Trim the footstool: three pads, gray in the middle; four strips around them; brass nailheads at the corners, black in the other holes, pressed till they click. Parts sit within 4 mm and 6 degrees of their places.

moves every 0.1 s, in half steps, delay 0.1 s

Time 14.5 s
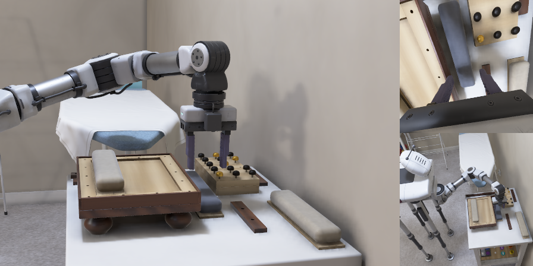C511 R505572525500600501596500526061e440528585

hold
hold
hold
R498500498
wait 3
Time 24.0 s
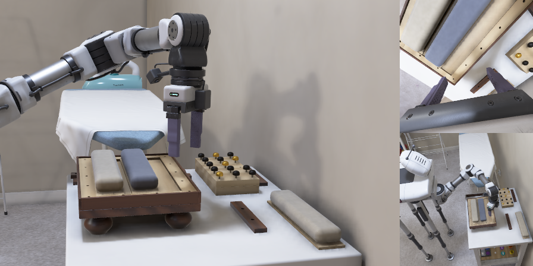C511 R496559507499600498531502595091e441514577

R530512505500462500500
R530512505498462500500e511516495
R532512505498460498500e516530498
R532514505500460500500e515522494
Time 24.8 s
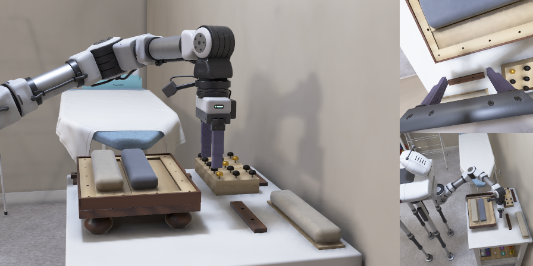C511 R509565509501600497473503596091e445518574

R532514505498460500500
R532514505498460500500
R530514505500462500500
R530512505500462498500
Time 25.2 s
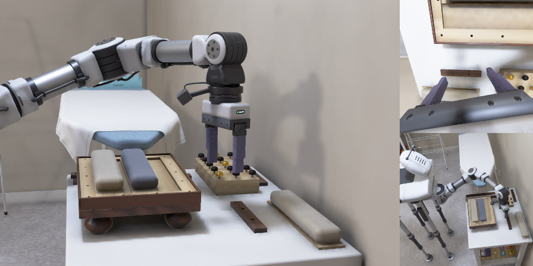C511 R515568510502600497446504584091e447518571

R530512505500460498500
R532514505500460500500
R532514505500462500500
R530514505500462498500
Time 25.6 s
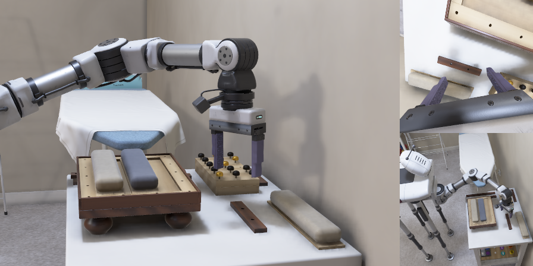C511 R522571512503600498424504564091e450519567

R530512505500460498500
R530512505500460500500
R530514505500460500500
R532514505500460498500
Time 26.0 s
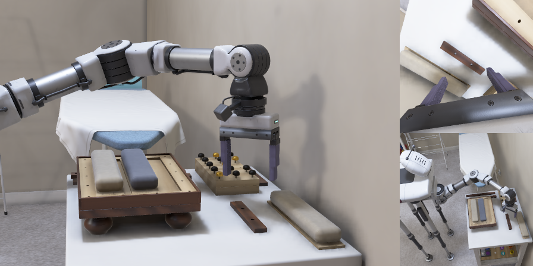C511 R528573513504600499408504539091e452520563

R532512505500462498500
R530512505500462498500
R530512505500462498500
R529510507500460500500
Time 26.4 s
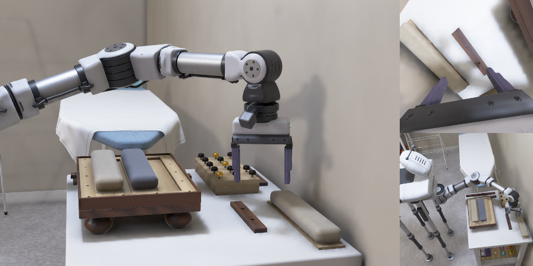C511 R535576514506600501401506511091e455522559

R530508505500460500500
R530510505500462500500
R524508505500470498500
R518506504500478498500
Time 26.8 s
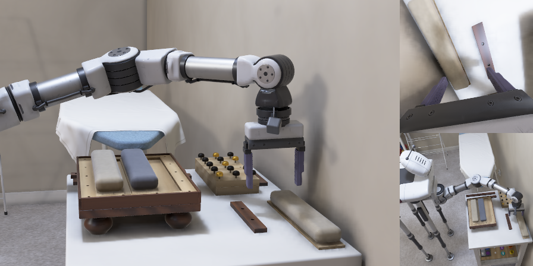C511 R541578515505600502402505483091e457524553

R510502503500488500500
R502500500500496500500
hold
hold
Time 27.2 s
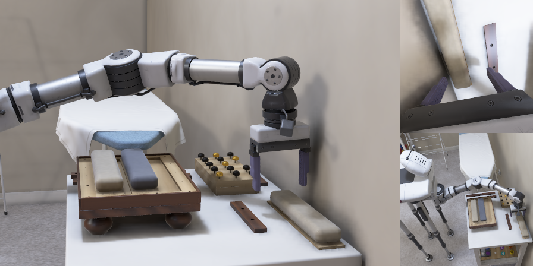C511 R543578516506600502403506475091e458524552

hold
R506516503
R512530503
R515538506
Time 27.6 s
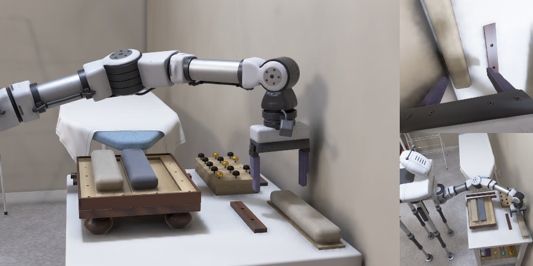C511 R543580516506600502403506475091e459526552

R513536505
R508530505
R504524500
R502514500
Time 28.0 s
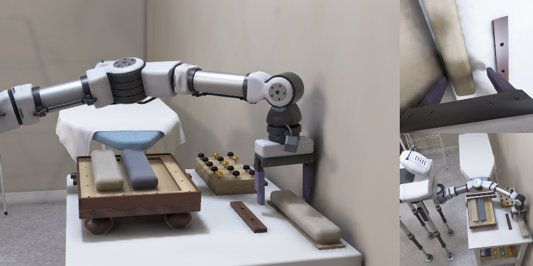C511 R546587517506600502403506475091e460530551

R500506500
hold
hold
R500500500500500502460
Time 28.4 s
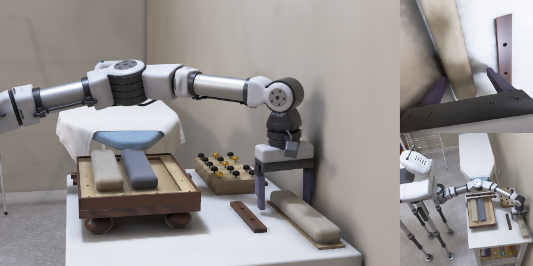C511 R546589517506600502403506475091e460530551

R500500500500500502460
R500500500500500500460
R500500500
hold
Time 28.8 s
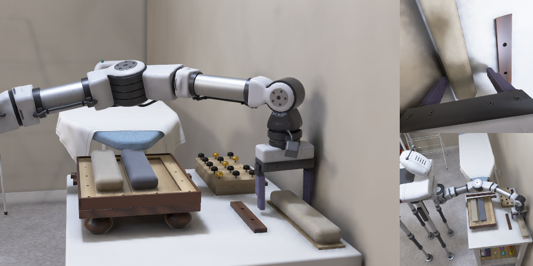C511 R546589517505600502403506475085e460530551

R500500500500500500460
R498500500500500500460
R498500500500500500460
R500500500500500500490
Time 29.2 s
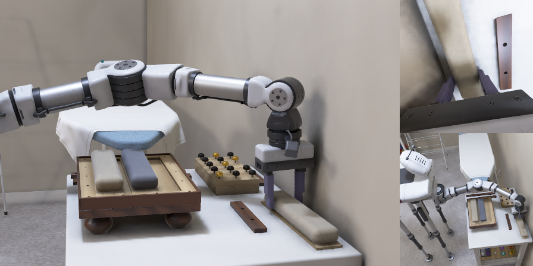C511 R546589517506600502403506475053e460530551

R500500500500500500490
R500500500500500500490
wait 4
R490484503
R473468507
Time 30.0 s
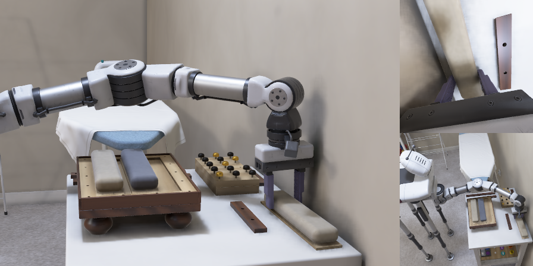C511 R545588517505600502403506475052e459529552

R450456517500500502500
R429454525
R414452529498500504500
R404454530e445468585
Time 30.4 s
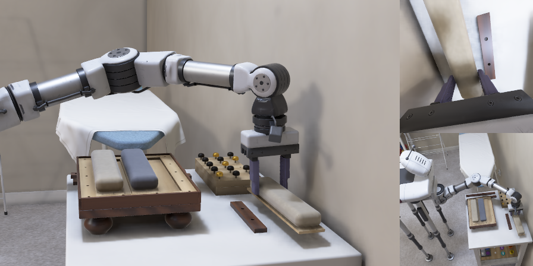C511 R534580521505600503403505475052e451520565

R402456532498500504500e443482582
R404458532e443494578
R404460532500500504500e444500572
R402466532500498504500e441494564
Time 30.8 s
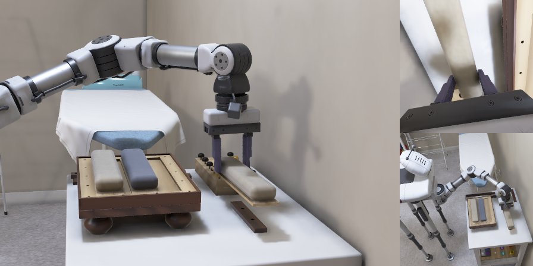C511 R513571527504600502403504476052e438517582

R402476532497498506500
R404482532
R408488530500500504500
R413492527
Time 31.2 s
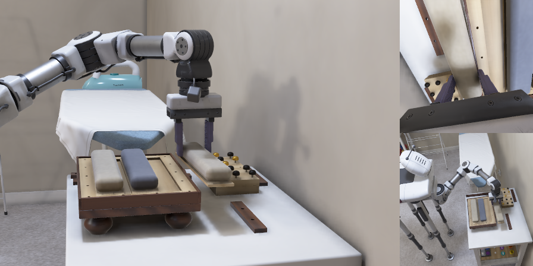C511 R492566534501600501403501475052e424514594

R433498521
R458502514498500504500
R481502506
hold
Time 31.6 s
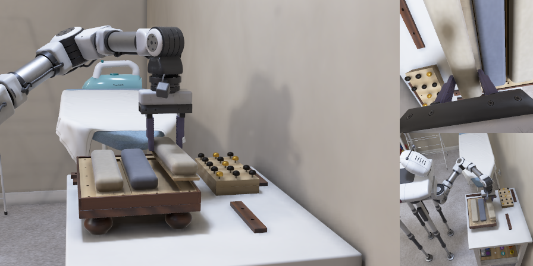C511 R480566538499600501403499475052e416514599

hold
hold
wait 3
R500506498500506498500
R498514496500510498500
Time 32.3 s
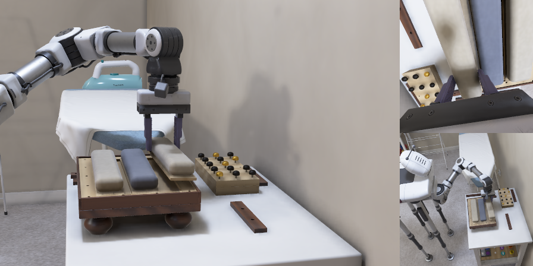C511 R480566538499600501403499475052e416514599

R498520496
R500520498
R500518500
R500512500500500500510
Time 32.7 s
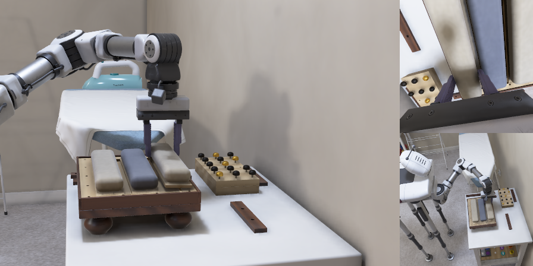C511 R480570537500600501402500479052e416515600

hold
R500504500
R500488500
R500468500
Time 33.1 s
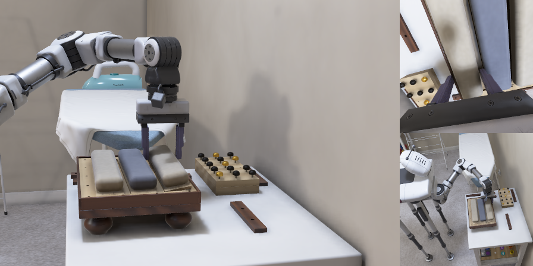C511 R480571537500600501402500479062e416515599

R500460500500500500492e498490496
R502460498
R519468490
R541476478500498500500
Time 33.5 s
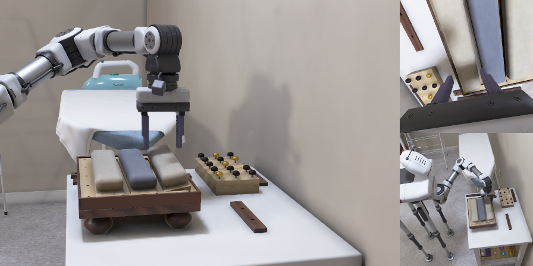C511 R480562537500600501402500479061e417513598

R566490463500496500500
R582500452500494500500
R575510456
R556520468500496500500
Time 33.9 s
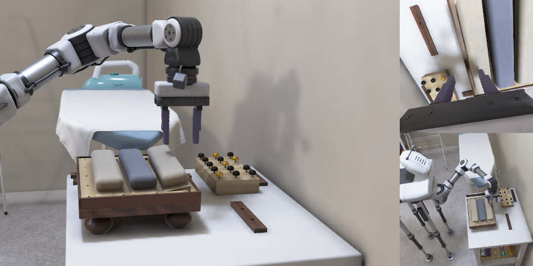C511 R495561529499600501403499476054e431512587

R530530485
R511538495
R500544500
R498542500
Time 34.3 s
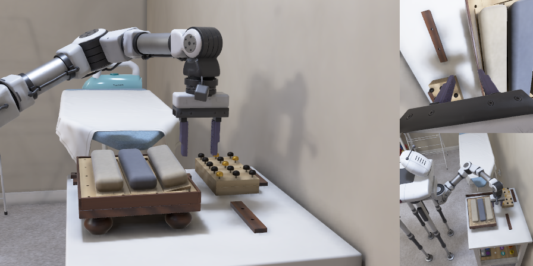C511 R500567526499600501403499475054e434515585

R488526499
R479508494e493506511
R475500493
R475500493
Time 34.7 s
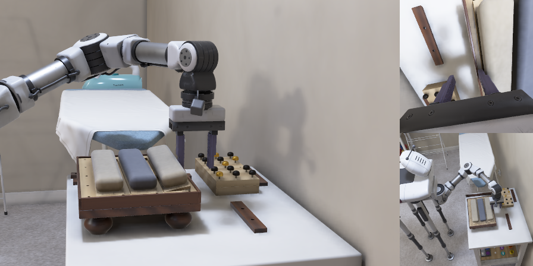C511 R497572525499600501403500475054e433517587

R480500496500500500500
R486498497
R492498497
R496500500
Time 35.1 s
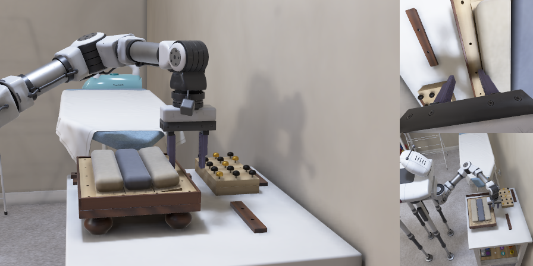C511 R493572524500600501403500475054e432516588

R498500500
hold
hold
hold
R500476500
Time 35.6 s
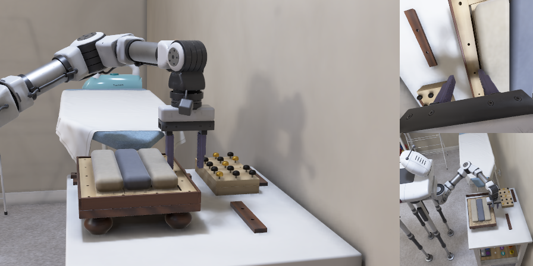C511 R493572524499600501403500475054e432516588

R500452500
R504454498
R512476497500500500482
R535500492
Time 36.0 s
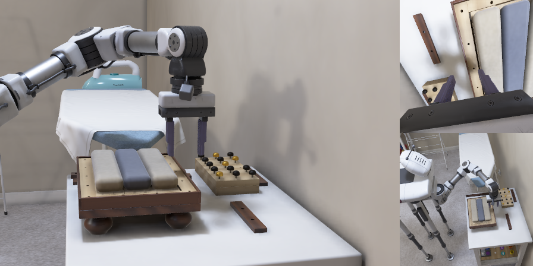C511 R494564524500600501403500475054e432513587

R558518486
R574532482
R579542480
R581548481
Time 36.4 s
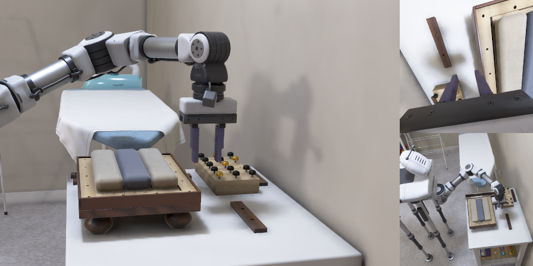C511 R509570520499600501403499475036e441517578

R578548482
R564544485
R545538489
R525522495
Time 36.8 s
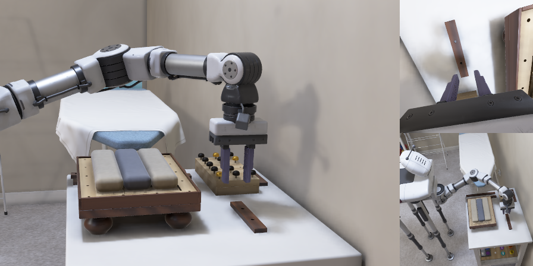C511 R522579517499600501403499475036e450523570

hold
R502500500
hold
hold
R500522500
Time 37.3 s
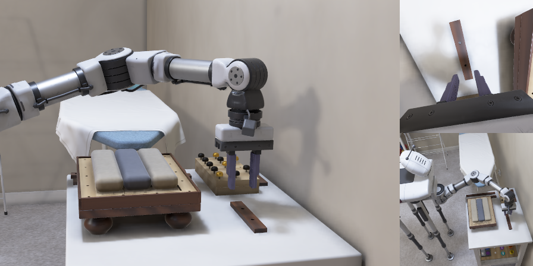C511 R523580517500600501403500475036e451524569

R500544500
R502554500
R500548500
R500532500
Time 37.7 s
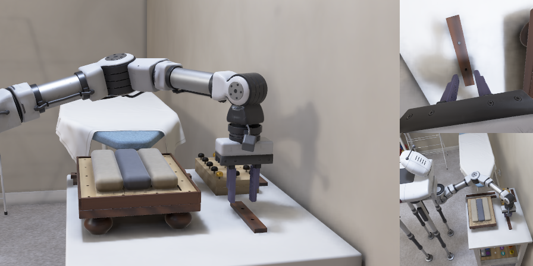C511 R523589517500600501403500475036e452528570

R500516500
hold
hold
R500500500500500502464
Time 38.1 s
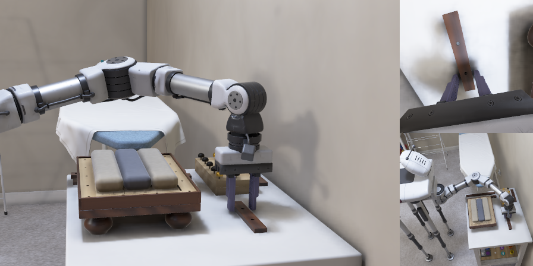C511 R523591517500600501403500475036e452529570

hold
R500500500500500500500
hold
hold
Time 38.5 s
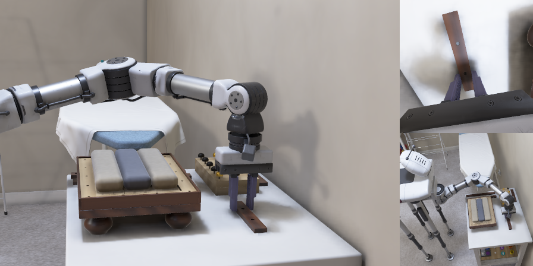C511 R523591517499600501403500475025e452529570

hold
R498488498500504500500
R495472493500508500500
R489460487500514500500e496488500
R482454482500520500500
